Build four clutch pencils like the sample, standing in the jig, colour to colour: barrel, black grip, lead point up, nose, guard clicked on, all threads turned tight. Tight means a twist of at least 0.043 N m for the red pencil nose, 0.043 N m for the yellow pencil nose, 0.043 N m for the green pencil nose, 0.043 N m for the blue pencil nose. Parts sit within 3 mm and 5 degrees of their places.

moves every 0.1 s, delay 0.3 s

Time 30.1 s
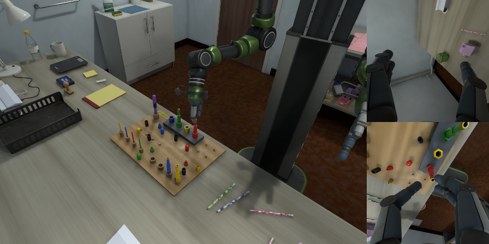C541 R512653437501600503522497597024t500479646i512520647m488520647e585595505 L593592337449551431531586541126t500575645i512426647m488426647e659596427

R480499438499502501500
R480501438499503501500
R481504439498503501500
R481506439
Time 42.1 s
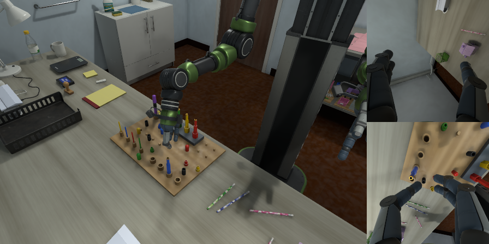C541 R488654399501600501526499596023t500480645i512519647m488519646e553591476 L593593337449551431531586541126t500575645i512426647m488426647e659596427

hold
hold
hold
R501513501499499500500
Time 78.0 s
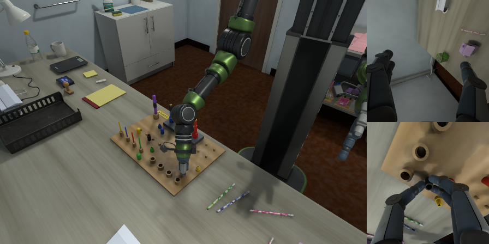C541 R500684392500600500502500600006t500488646i512510647m488512647e550588468 L593593337449551431531586541126t500575645i512426647m488426647e659596427

R501488501
R501486501
R501487501
R501491501
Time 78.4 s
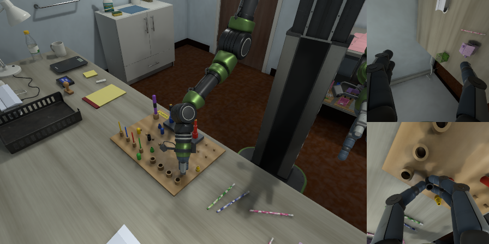C541 R500683392500600500502500600005t500489645i512510646m488512647e550588469 L593593337449551431531586541126t500575645i512426647m488426647e659596427

hold
hold
hold
R501489502
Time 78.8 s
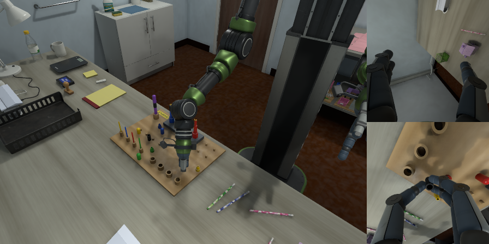C541 R500679392500600500502500600005t500489645i512510646m488512647e552589471 L593593337449551431531586541126t500575645i512426647m488426647e659596427

R502478506
R504464515
R507457526501501500500
R511455538502502499500
R513458546
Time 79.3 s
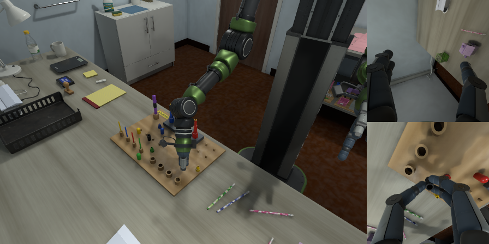C541 R500676393500600499502501600005t500489645i512510646m488512647e553590472 L593593337449551431531586541126t500575645i512426647m488426647e659596427

R514463552502502499500
R515467555502502499500
R516473558502503499500
R516477559503503499500
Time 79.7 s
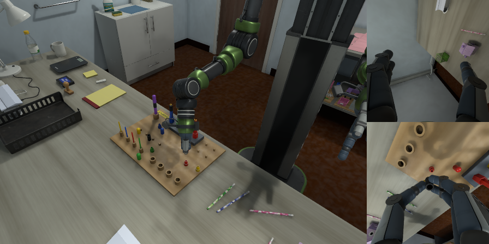C541 R503662403500600501503499600005t500489645i512510646m488512647e561594483 L593593337449551431531586541126t500575645i512426647m488426647e659596427

R517483559
R516489556503502499500
R513498544
R509504530
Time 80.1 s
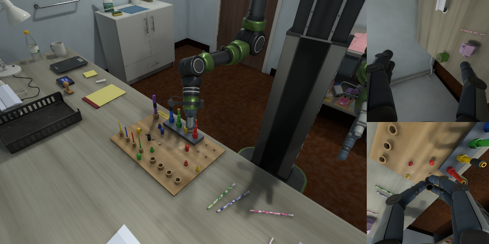C541 R508651422501600502506498600005t500489645i512510646m488512647e573596496 L593593337449551431531586541126t500575645i512426647m488426647e659596427

R505506516501501499500
hold
hold
hold
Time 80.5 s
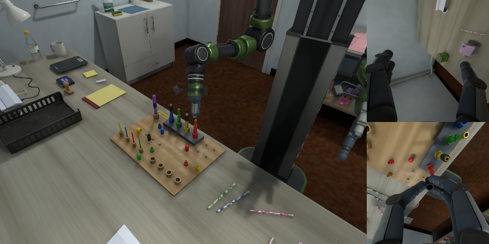C541 R512649438502600504508496600005t500489645i512510646m488512647e583595503 L593592337449551431531586541126t500575645i512426647m488426647e659596427

hold
hold
R501500501
R501502502500499500500
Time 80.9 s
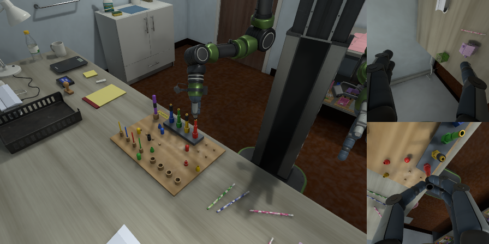C541 R513650440503600505509495599005t500489645i512510646m488512647e584595504 L593593337449551431531586541126t500575645i512426647m488426647e659596426

R501504502
R501505501
R501506501
R501506501
R501507501
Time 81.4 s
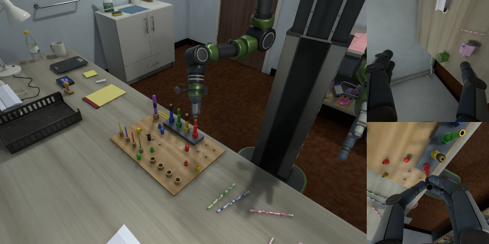C541 R513651440503600505508495600005t500489645i512510646m488512647e584595504 L593593337449551431531586541126t500575645i512426647m488426647e659596427

R500507501
R500507500
R500506500t500506498m500493497
R501507501
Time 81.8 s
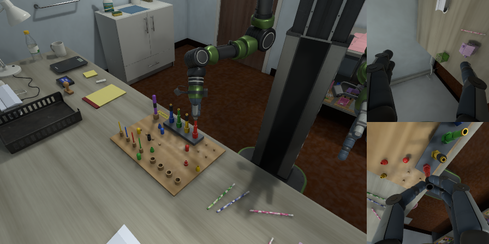C541 R513654440503600505508495600005t500489645i512510646m488512647e584595504 L593593337449551431531586541126t500575645i512426647m488426647e659596427

R501506501
R501506501
R501506501
R501507501
